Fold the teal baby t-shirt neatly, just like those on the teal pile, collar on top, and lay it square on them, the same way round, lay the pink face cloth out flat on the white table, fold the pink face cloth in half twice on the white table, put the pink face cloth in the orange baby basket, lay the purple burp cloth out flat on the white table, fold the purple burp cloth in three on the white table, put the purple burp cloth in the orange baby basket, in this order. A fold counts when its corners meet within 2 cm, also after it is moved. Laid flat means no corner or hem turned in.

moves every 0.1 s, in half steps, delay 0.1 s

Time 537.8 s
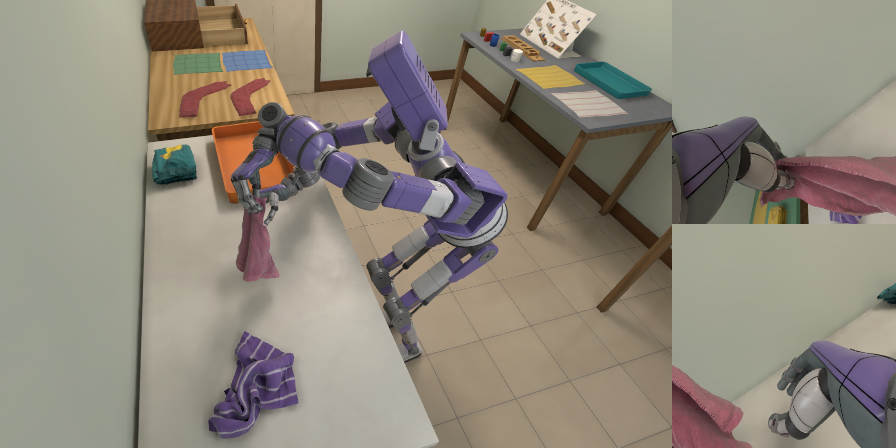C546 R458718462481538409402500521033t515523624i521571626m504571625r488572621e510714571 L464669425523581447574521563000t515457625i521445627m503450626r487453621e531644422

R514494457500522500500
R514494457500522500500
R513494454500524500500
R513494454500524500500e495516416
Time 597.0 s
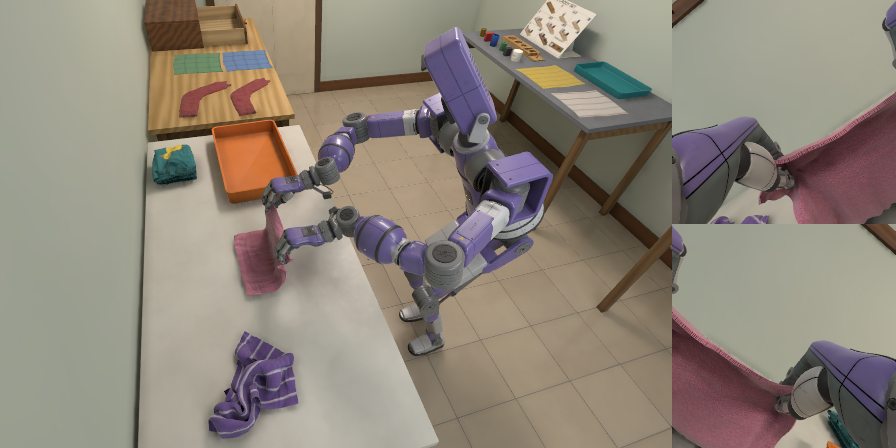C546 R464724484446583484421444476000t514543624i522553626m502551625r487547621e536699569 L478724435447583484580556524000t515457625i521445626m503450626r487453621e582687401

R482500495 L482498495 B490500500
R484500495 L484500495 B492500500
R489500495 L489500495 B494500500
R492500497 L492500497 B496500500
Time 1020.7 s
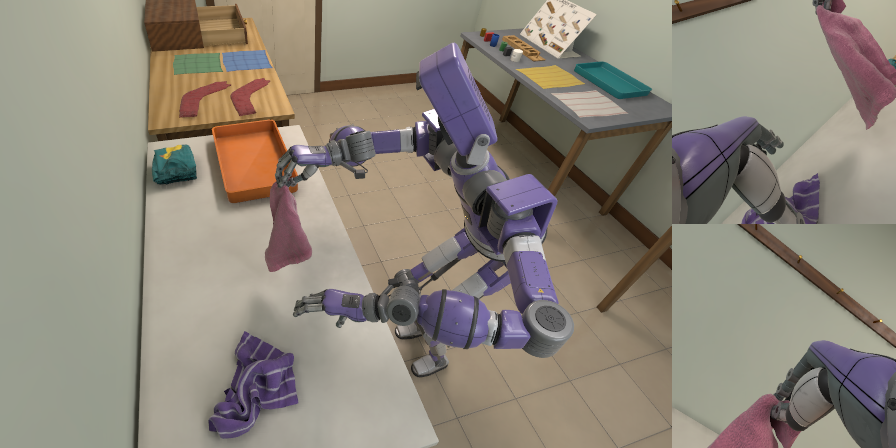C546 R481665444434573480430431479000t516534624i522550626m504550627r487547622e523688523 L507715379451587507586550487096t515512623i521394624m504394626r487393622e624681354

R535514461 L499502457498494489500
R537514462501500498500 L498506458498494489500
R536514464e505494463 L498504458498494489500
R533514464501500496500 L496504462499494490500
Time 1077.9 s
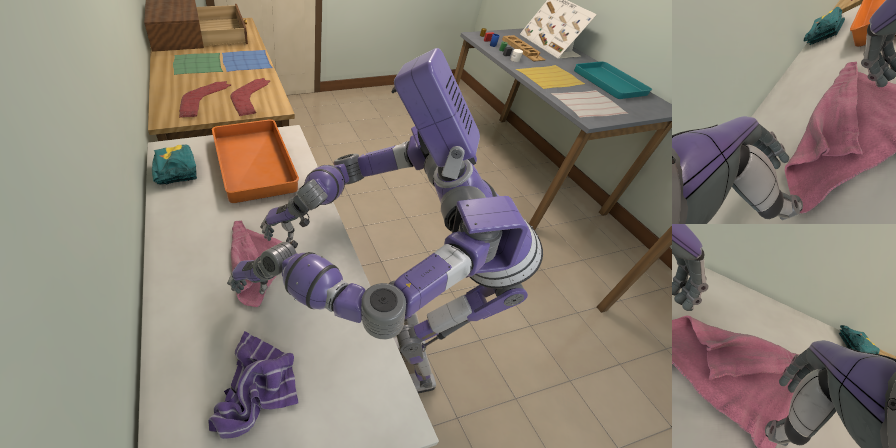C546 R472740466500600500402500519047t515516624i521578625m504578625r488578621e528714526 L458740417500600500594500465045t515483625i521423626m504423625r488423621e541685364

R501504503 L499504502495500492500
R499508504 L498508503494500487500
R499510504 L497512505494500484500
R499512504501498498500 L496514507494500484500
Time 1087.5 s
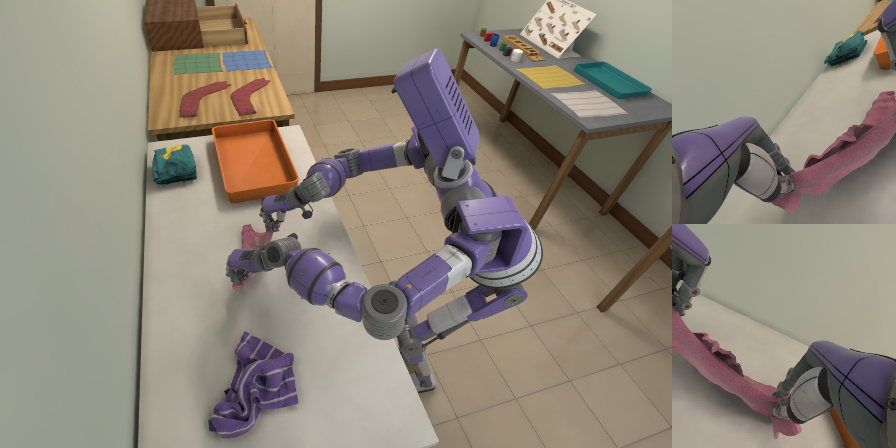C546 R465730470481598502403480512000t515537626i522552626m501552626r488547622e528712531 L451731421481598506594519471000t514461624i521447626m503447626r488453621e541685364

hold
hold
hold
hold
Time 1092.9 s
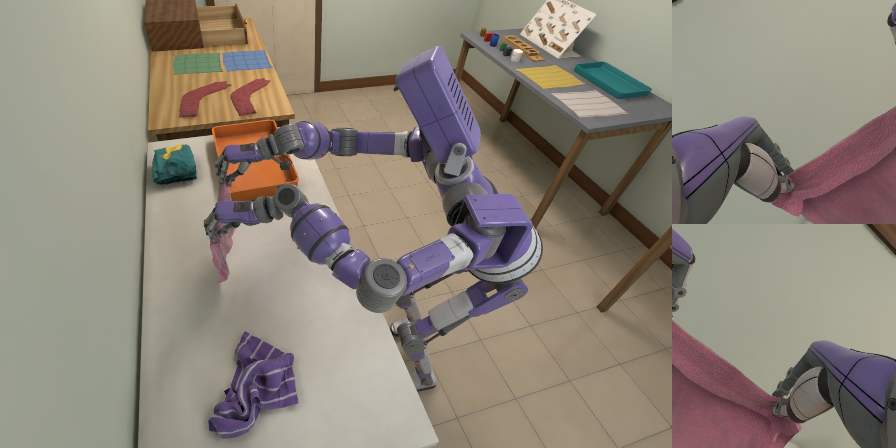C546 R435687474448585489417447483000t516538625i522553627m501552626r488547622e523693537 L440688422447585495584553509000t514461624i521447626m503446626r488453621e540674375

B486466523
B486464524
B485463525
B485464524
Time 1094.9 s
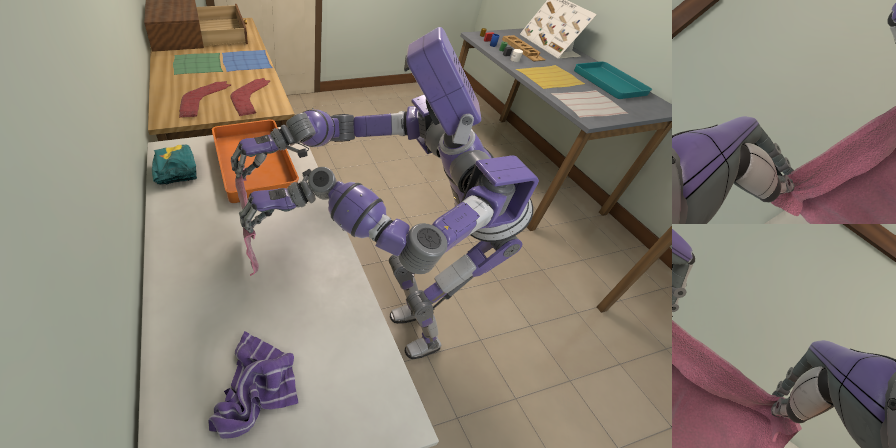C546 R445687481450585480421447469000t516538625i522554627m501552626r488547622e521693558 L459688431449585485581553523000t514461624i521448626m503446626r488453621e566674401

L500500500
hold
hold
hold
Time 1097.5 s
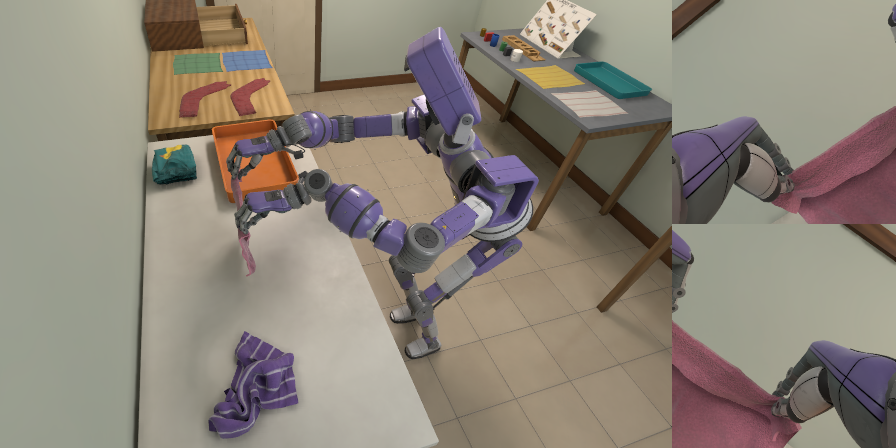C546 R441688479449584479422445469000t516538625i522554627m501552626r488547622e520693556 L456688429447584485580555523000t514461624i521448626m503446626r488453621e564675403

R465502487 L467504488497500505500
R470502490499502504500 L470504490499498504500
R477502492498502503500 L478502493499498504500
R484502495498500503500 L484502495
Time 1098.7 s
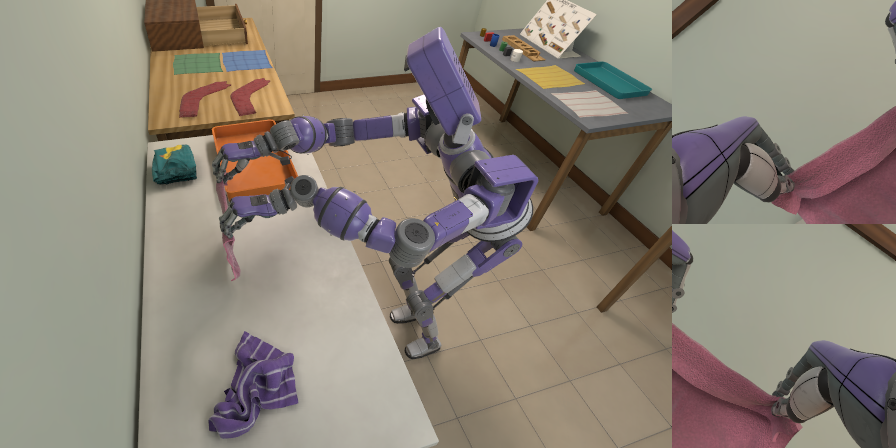C546 R432689476446581478425441470000t516538625i522554627m501552626r488547622e520692549 L447689426444581483578559523000t514461624i521448626m503446626r488453621e560677407

hold
hold
R504506501 L504504501
R508512503 L509510501
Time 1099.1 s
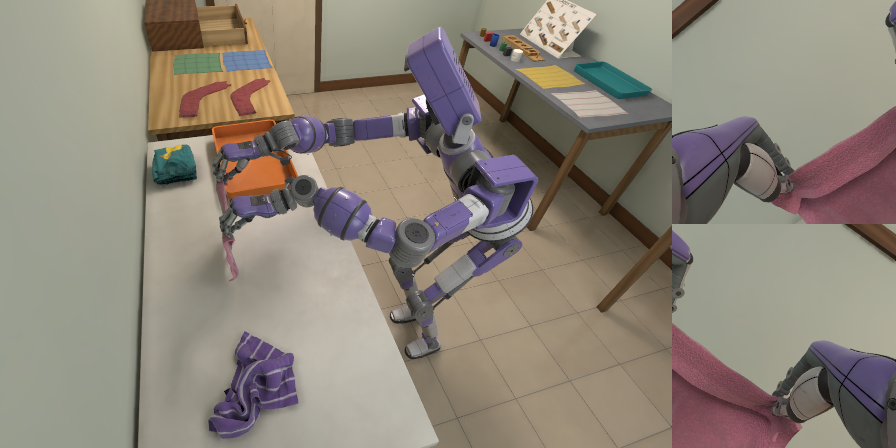C546 R432689476446581478425441470000t516538625i522554627m501552626r488547622e520692549 L447689426444581483578559523000t514461624i521448626m503446626r488453621e560677407

R516520505 L517520504
R522526507 L522526507e513510484
R526534507501502498500 L526532507501500498500e518510480
R530536510 L529536507
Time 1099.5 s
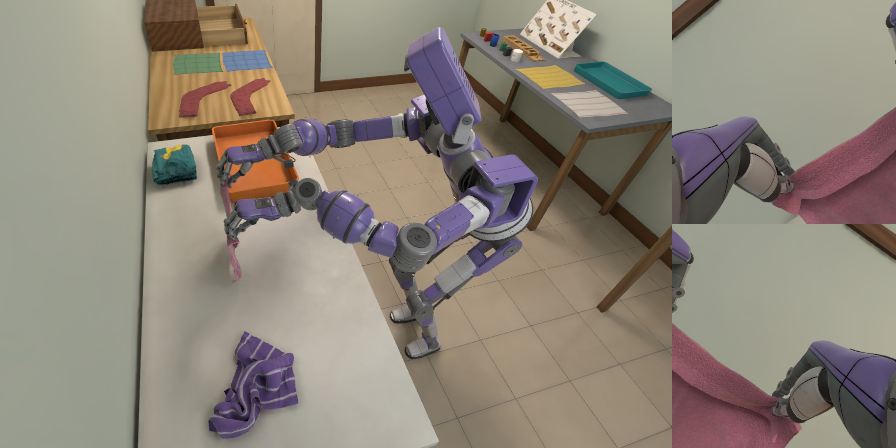C546 R435693477445581478425441470000t516538625i522554627m501552626r488547622e521696552 L450692427444581483578559523000t514461624i521448626m503446626r488453621e562679405

R531538508501500498500 L531538508501502498500
R531538511e510522528 L532538509501500498500
R532538509501500498500 L534536510501500496500
R534536510501500498500 L534536510
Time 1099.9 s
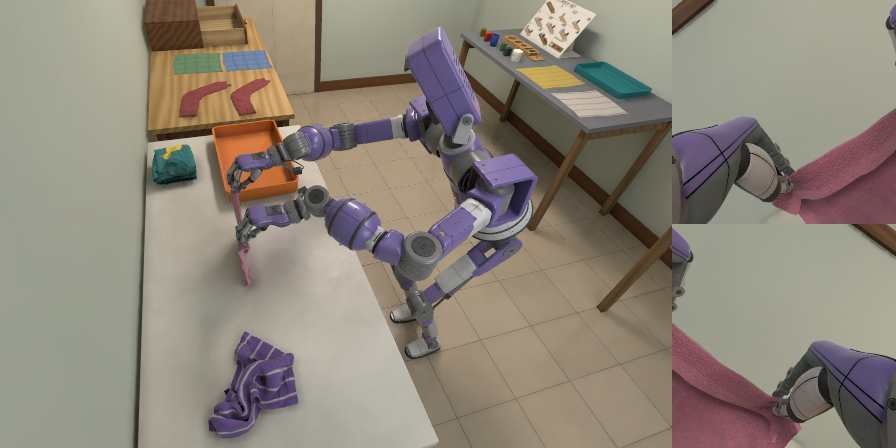C546 R441700479446582479424442470000t516538625i522554627m501552626r488547622e523701557 L456700429444582484578558523000t514461624i521448626m503446626r488453621e566683401

R534538510 L532538509
R531538511501500498500 L533538507
R531538508 L532538509
R531538511 L532538509
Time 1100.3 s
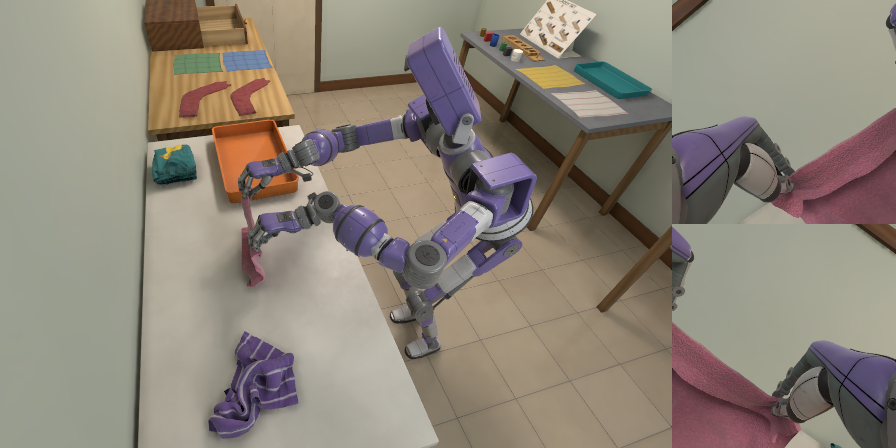C546 R448708481447582480423443470000t516538625i522554627m501552626r488547622e526707562 L463708431446582484579557523000t514461624i521448626m503446626r488453621e569687398

R531538511 L531540508e514512490
R531540511 L531540508e517516489
R530540510 L531538508e515518491
R528540509 L530540510501500498500
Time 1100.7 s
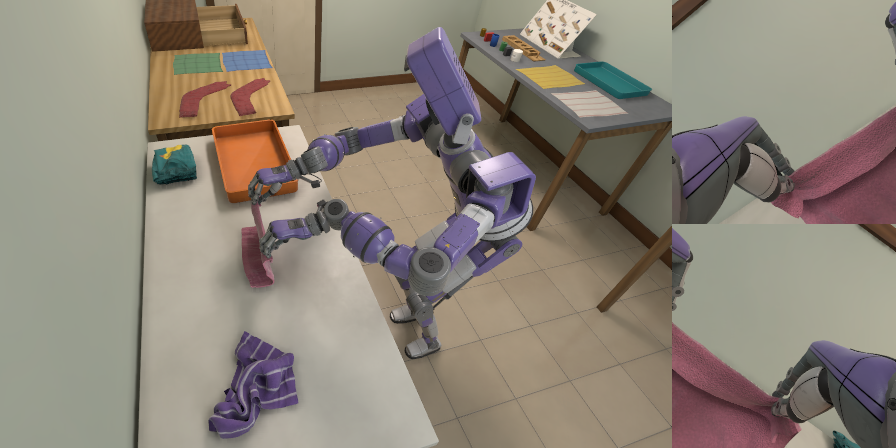C546 R455716483447582480423443470000t516538625i522554627m501552626r488547622e530712566 L470716433446582484579557523000t514461624i521448626m503446626r488453621e573691396

R531538508 L531540508
R531538508e517516521 L531540508
R531538508 L531538508
R530540510 L530538510
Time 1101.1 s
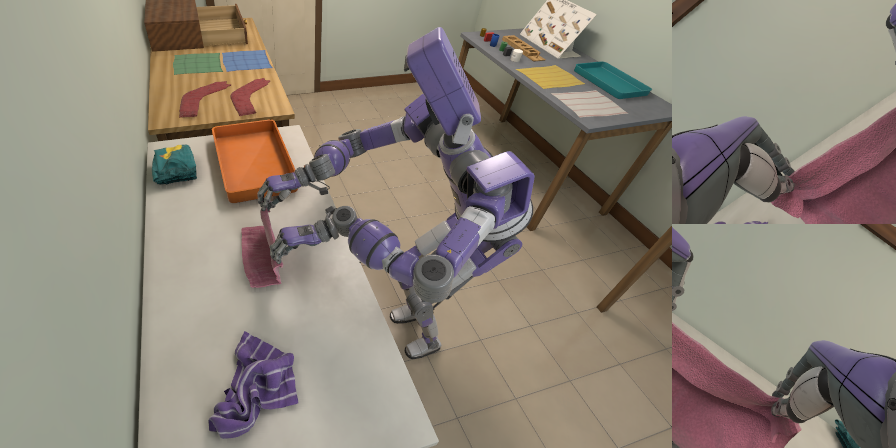C546 R461724485447583480423444470000t516538625i522554627m501552626r488547622e534717570 L476724435446583484579556523000t514461624i521448626m503446626r488453621e576695395

R531540511 L531538508
R530538510 L531538508
R528534509 L529536507e512512496
R524528506 L523530508
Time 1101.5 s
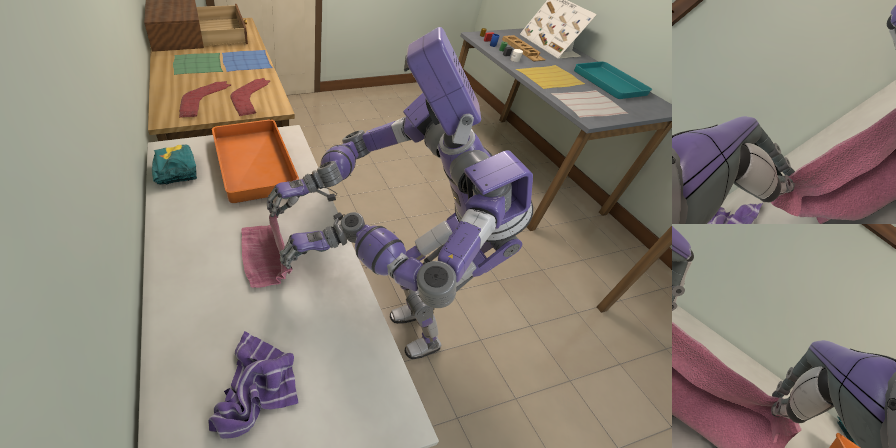C546 R468732487447583480423444470000t516538625i522554627m501552626r488547622e538721574 L482732437446583484579556523000t514461624i521448626m503446626r488453621e579700394

R520524506 L518522505
R514518504 L514516504
L506508502
L503504499
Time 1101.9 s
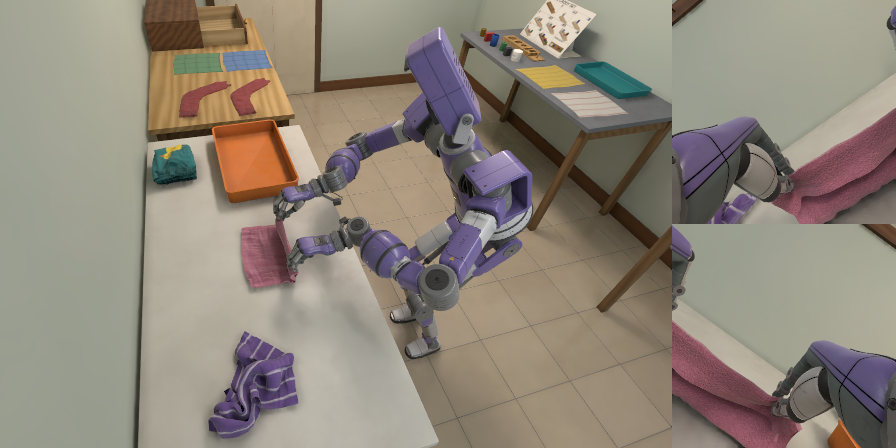C546 R472737488447583480423444470000t516538625i522554627m501552626r488547622e541724576 L487737438446583484579556523000t514461624i521448626m503446626r488453621e581702393

hold
hold
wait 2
B496500500
B484500501
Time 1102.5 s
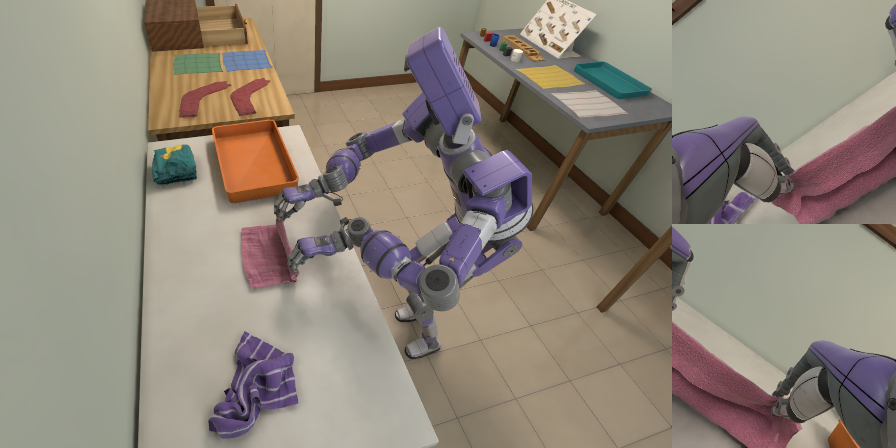C546 R472738488447583480423444470000t516538625i522554627m501552626r488547622e542724576 L487737438446583484580556523000t514461624i521448626m503446626r488453621e581702393

B467500501
B454500502
B449500502
B455500502
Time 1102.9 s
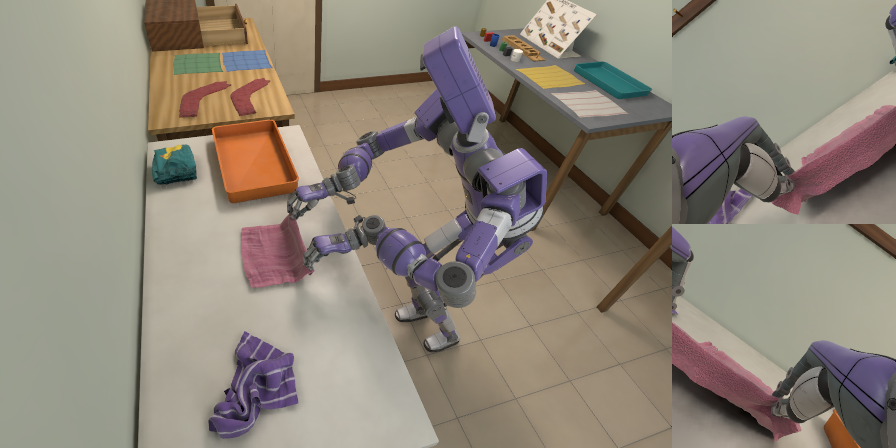C546 R486737491447583479423444470000t516538625i522554627m501552626r488547622e552724579 L501737441446583484579556523000t514461624i521448626m503446626r488453621e593702396

B467500501
R496504499 B484500500
hold
hold
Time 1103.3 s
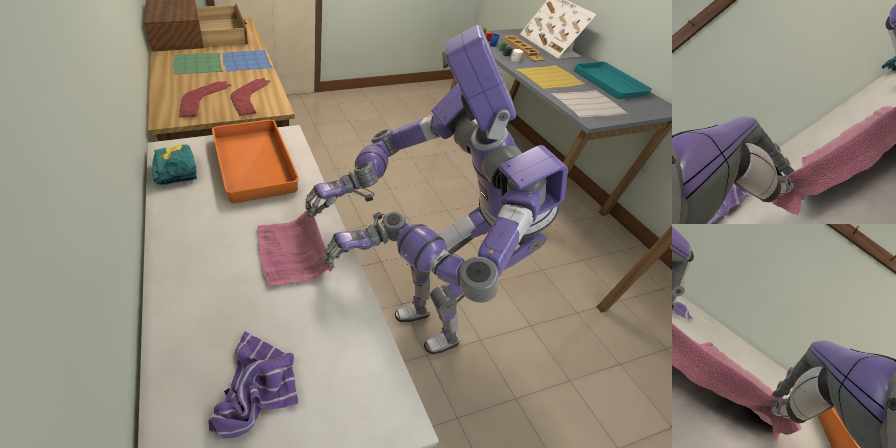C546 R498737494447582479423443470000t516538625i522554627m501552626r488547622e566724582 L513737445446583484579556524000t514461624i521448626m503446626r488453621e607702400

hold
hold
hold
hold
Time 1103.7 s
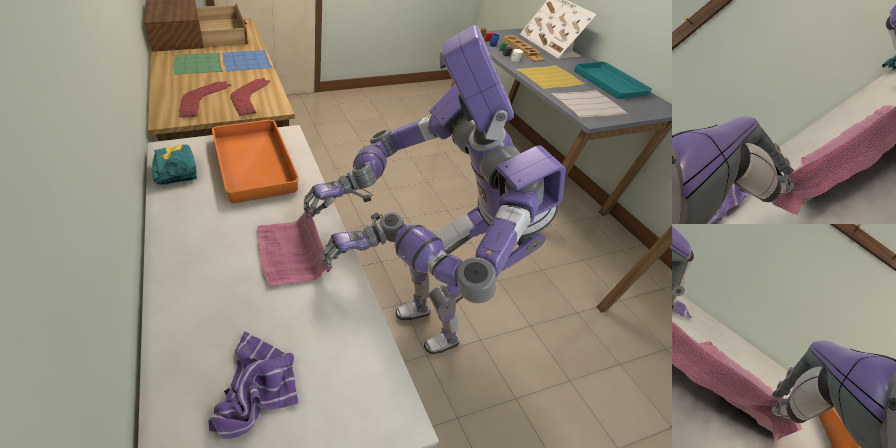C546 R497738494447583479423444470000t516538625i522554627m501552626r488547622e566724582 L512737444446583484579556524000t514461624i521448626m503446626r488453621e606702400

hold
R502502501 L502502501
R502506501 L502506501
R503512502 L503512502
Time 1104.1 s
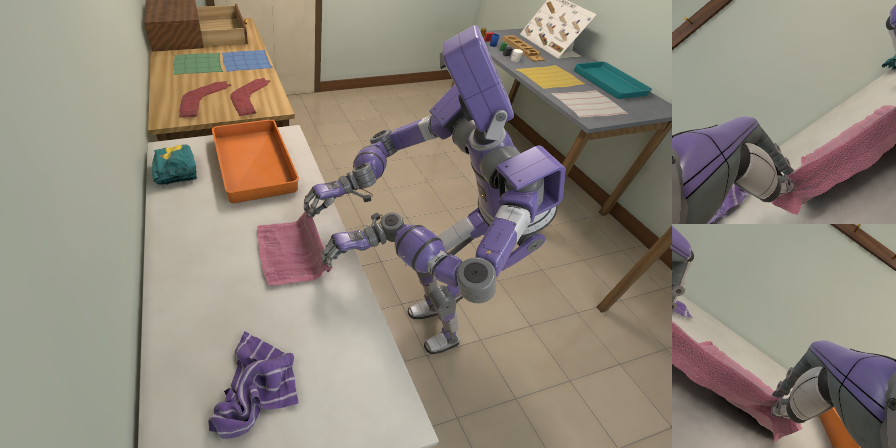C546 R497738494448583479423444470000t516538625i522554627m501552626r488547622e566724582 L512738444446583484579556524000t514461624i521448626m503446626r488453621e606702400

R503516502 L503516502
R504520505 L505520503
R506522506 L505522503
R507522504 L504522505
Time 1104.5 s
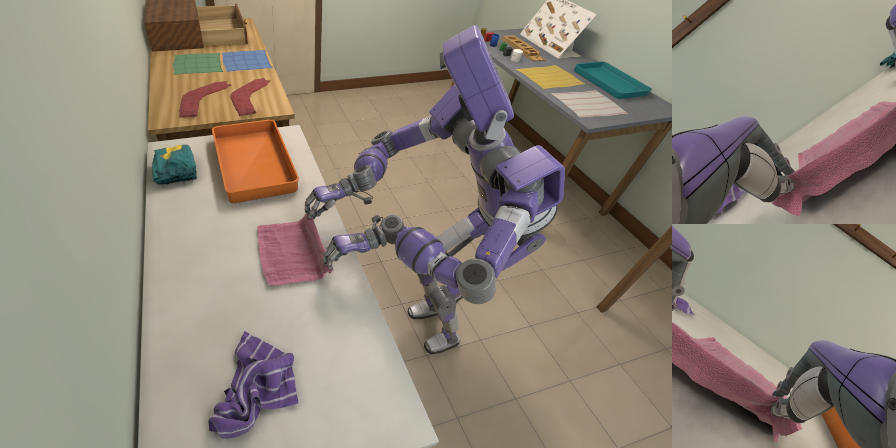C546 R498742495448583479423444470000t516538625i522554627m501552626r488547622e567726583 L513741445446583484579556524000t514461624i521448626m503446626r488453621e607704401

R507522504 L504522505
R505522503 L505522503
R504520505 L507522504
R505520503 L505522503
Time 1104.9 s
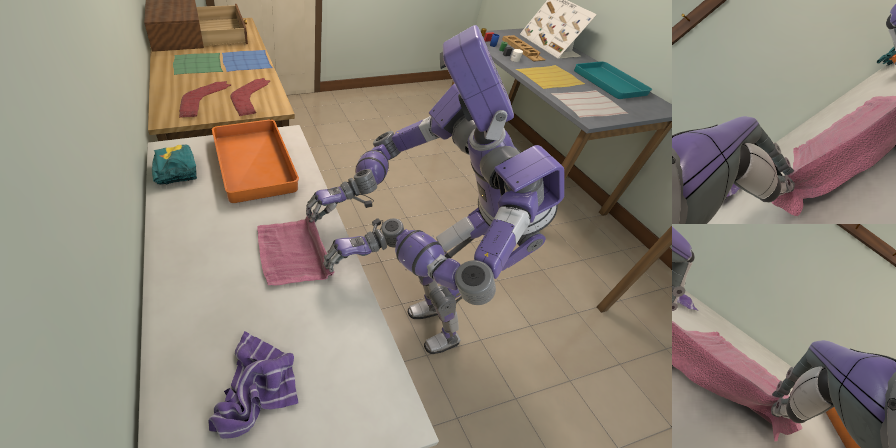C546 R499746495447583479423444470000t516538625i522554627m501552626r488547622e569728584 L514746446446583484579556524000t514461624i521448626m503446626r488453621e607707402

R504518505 L503518502
R503514502 L503514502
R502510504 L502508501e498498499
R502504501 L502504501
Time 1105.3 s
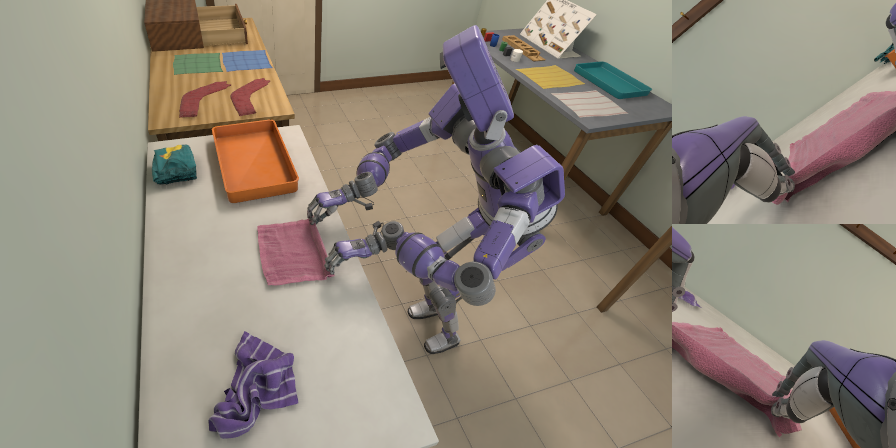C546 R500749496447583479423444470000t516538625i522554627m501552626r488547622e571729584 L514749446446583484579556524000t514461624i521448626m503446626r488453621e608709402

L500502500
hold
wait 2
R498504499 L498502499
R497506498499500502500 L498504499499502502500
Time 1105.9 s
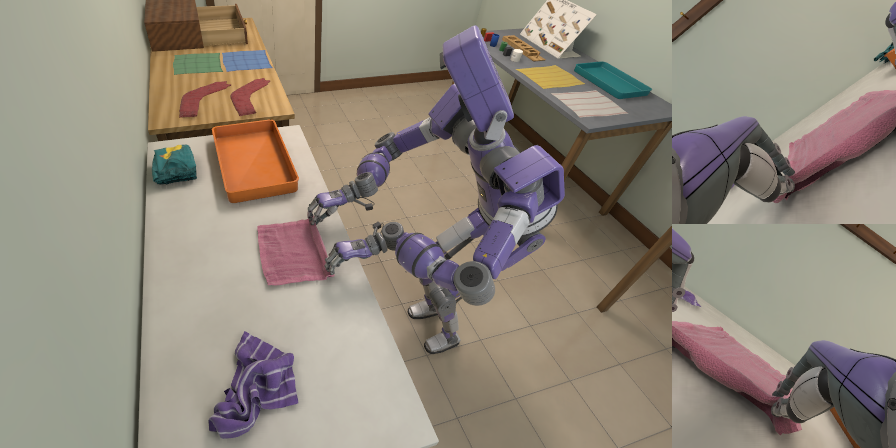C546 R500749496448583479423444470000t516538625i522554627m501552626r488547622e571729584 L514750447446583484579556524000t514461624i521448626m503446626r488453621e608709402

R496506499 L497506498498502503500
R497504501499500502500 L497506498499500504500
R497506501499500502500 L496506499
R497506498499500504500 L496506499499500502500
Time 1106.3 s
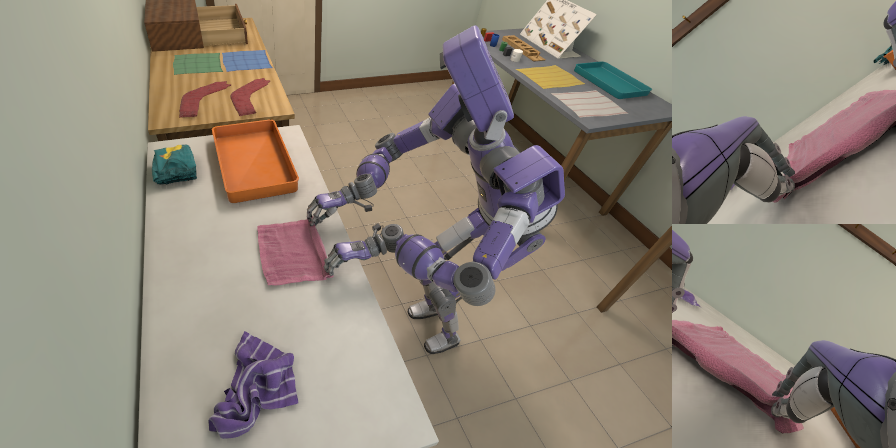C546 R499751496447582479424443470000t516538625i522554627m501552626r488547622e572730584 L514751446444581484578558523000t514461624i521448626m503446626r488453621e608709403

R497504498 L498504499499500502500
hold
L500500500
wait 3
Rt503534484i496477490m503491495r500502500 Lt505471486i499519491m502509495r499499500
Rt501516493i498495498m503500498r500508500 Lt503487494i500504498m501500498r499492501
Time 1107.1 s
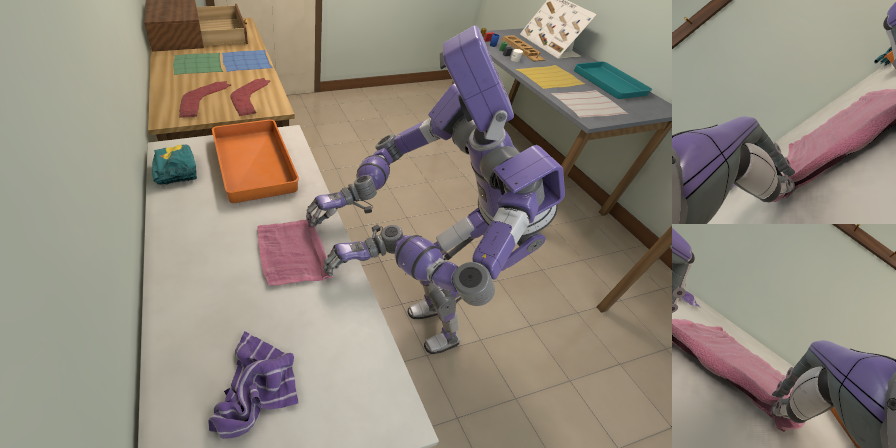C546 R499751496445581479425441470000t516538625i522554627m501552626r488547622e572731583 L513751446444581484578559522000t514461624i521448626m503446626r488453621e608710403

Rt499495498i499508499m502511499r499518500 Lt501506499i501492499m501490499r500484501
Rt499488499i499513500m501512499r500522502 Lt501514500i501485500m500488499r499479501
Rt499487499i499516499m501515500r500513500 Lt501516501i500483500m500487500r500487500
Ri499512498m501508500 Li500490500m500493501r500494499
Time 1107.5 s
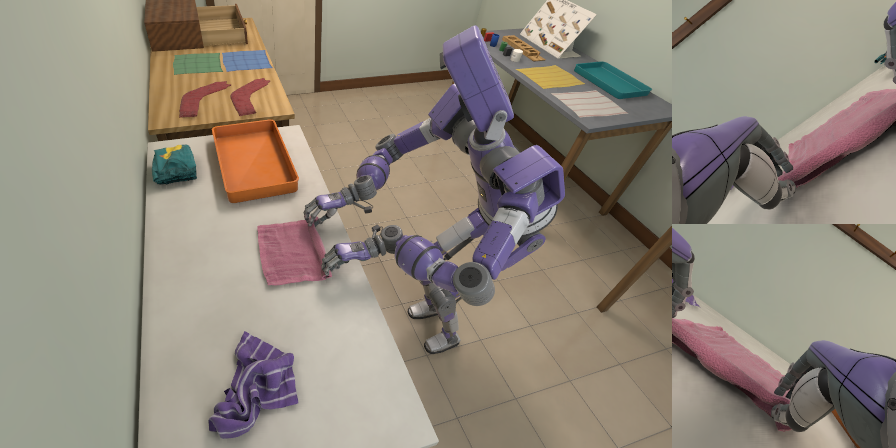C546 R499751496445581479425441470016t515531624i521562626m503563625r487567623e572731583 L513751446444581483578559523017t515468623i521437626m504436625r487435622e608710403

Rt500496500i500504499m501503501 Lt500504501i500498500m500498501r501499499
Rt500500501 Lt500500501m500501500
Ri500498500m500499500
Rt500501500i500499500 Lt500499500
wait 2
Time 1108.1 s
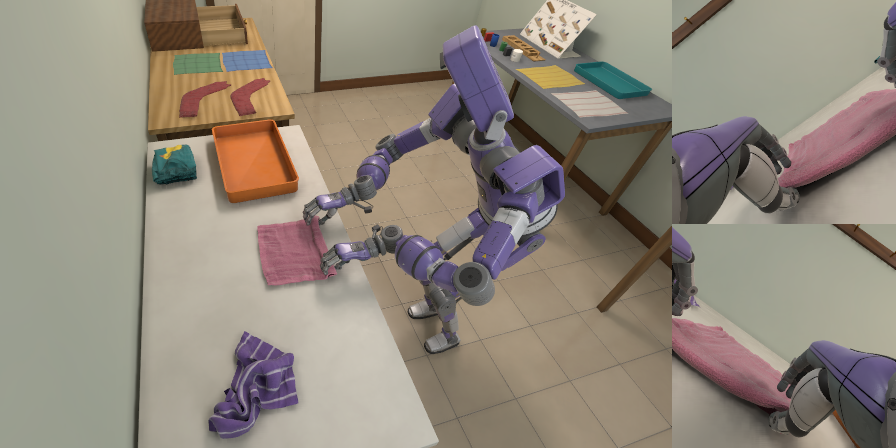C546 R499751496445581479425441470027t515526624i521568625m504568625r487568622e573731583 L513751446444581484578559523027t515474625i521432626m504432625r488432621e608710403

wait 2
R502500501e498494503 L502500501
R506500502 L506500502
R509500504499500497500 L509500504
R512500503 L512500503501500498500
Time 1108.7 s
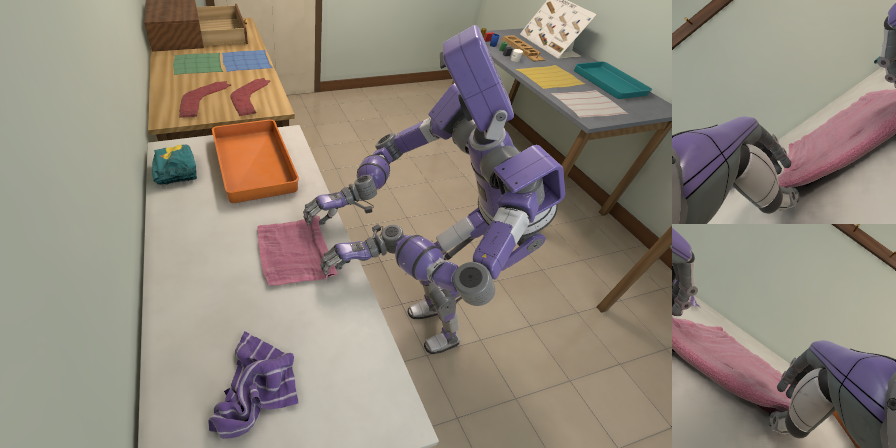C546 R499751496445581479425441470027t515526624i521568625m504568625r487568622e572730584 L514751446444581484578559522027t515474624i521432626m504432625r488432621e608710403

R514498504 L514500504
R517498504501500498500 L517498504501498498500
R517498506502502497500 L517498504499500497500
R518498505 L517498504501500496500
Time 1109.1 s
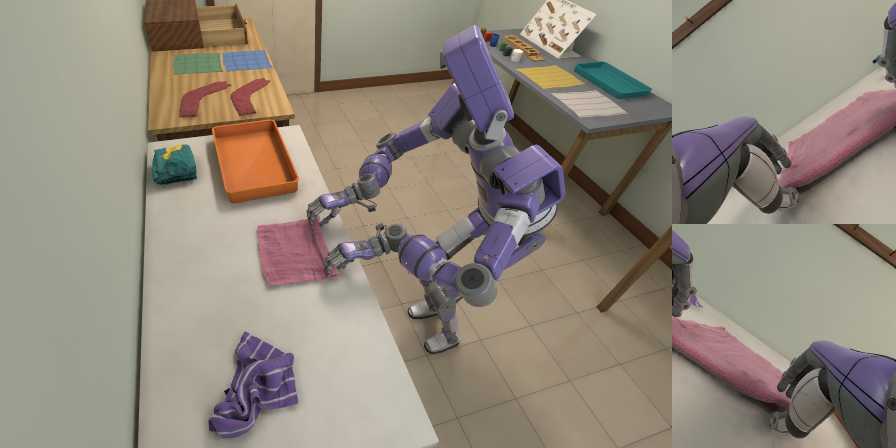C546 R503751497447582479424443470027t515526624i521568625m504568625r487568622e573730585 L517751447445582484578558523027t515474624i521432626m504432625r488432621e609710402

R518498505501500496500 L516498505501500496500
R517498504501500496500 L516496505502500497500
R516496505502500494500 L517496506502500494500
R516496505504500493500 L517496504502500494500e499490494
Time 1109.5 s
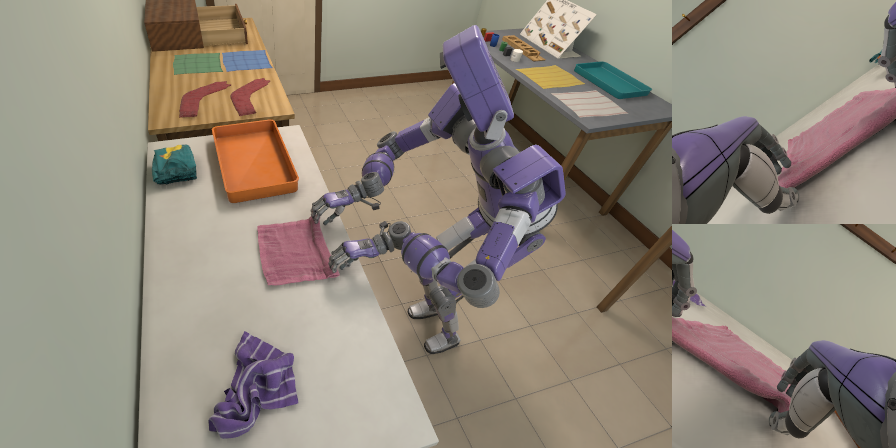C546 R506751498449584480422445470027t515526624i521568625m504568625r487568622e574730587 L521751448447583485580555523027t515474624i521432626m504432625r488432621e610710402

R514494504503500495500 L514494504502500494500
R512496503502500494500 L512496503502500494500
R511496502502500494500 L509496504502500494500
R506498502 L506498502
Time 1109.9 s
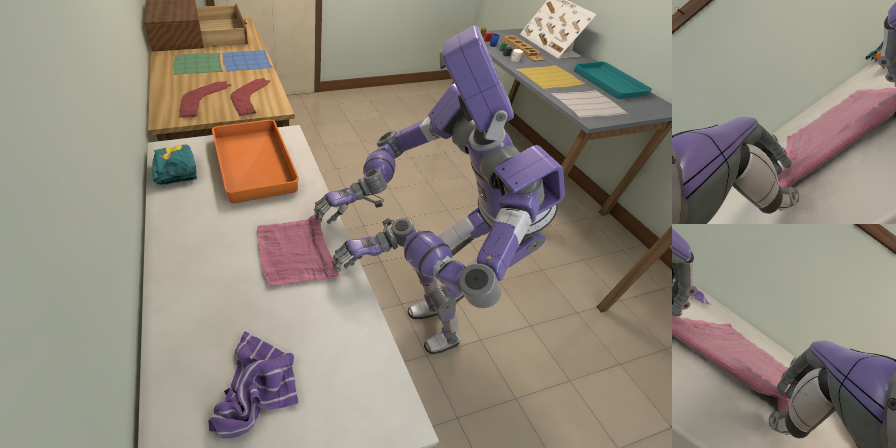C546 R509750499453586481419449469027t515526624i521568625m504568625r487568622e574729588 L524750449451586486582551524027t515474624i521432626m504432625r488432621e611708400

L502498501501500498500
L502500501
hold
hold
R500492500502502497500t500496500i500503500m500504500r500504500 L498492499499500497500t500503500i500498499m500498500r500498500
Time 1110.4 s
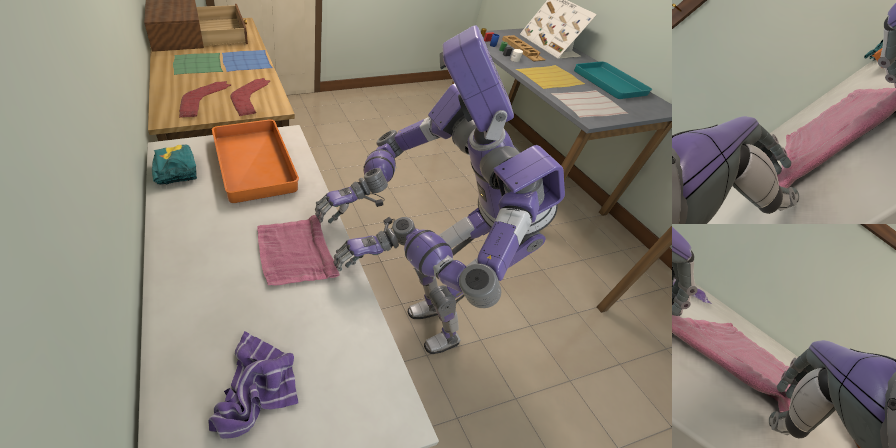C546 R510750499454587482419450469027t515526624i521568625m504568625r487568622e574729588 L525750450452587486583550524027t515474624i521432626m504432625r488432621e611708400

R499482502502504494500t500491500i500509500m500509500r500510500e484488495 L499484497502500494500t500508500i500493499m500492500r500492500
R496470499503508492500t500490500i500510500m500510500r500510500e477484488 L498472496504500491500t500510500i500490500m500490500r500490500
R494466501505510489500i500507500 L497466493504500486500
R492460502506508483500 L492460490504500483500i500496500
